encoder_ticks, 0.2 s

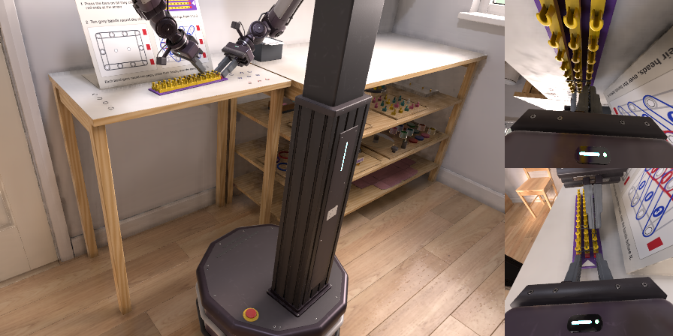R joints 27 14 -2 19 -77 -19 132, 431 -121 820, 0 82 -57, 100 0 1, 27. L joints 41 19 -79 58 -39 6 20, 448 -45 842, 0 -67 -74, 100 0 0, 2. Torso joints 922. Base. Camera -565 760 1216, 58 -63 -51, -71 -70 7
2360,2203,2031,2260,1172,1835,3548,27,2509,2261,1144,2713,1607,2117,2276,2,922,0,0,2048

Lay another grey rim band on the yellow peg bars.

2355,2200,2024,2258,1194,1829,3542,27,2505,2275,1147,2740,1605,2103,2283,5,921,0,0,2048
